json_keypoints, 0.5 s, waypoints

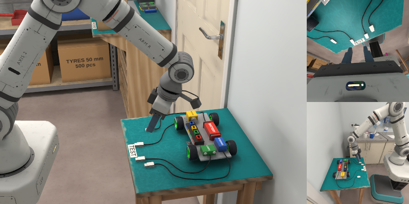R 492 109 118, -36 11 -93, -24 -97 -2, 35. Camera 527 -893 784, -3 86 -50, 100 3 -1
{"arm": {"points": [535.7, 95.2, 229.1, 499.0, 135.2, 118.6, 485.7, 82.4, 117.3]}}

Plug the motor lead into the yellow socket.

{"arm": {"points": [525.5, 169.3, 172.3, 472.6, 189.6, 63.1, 479.6, 135.6, 63.2]}}
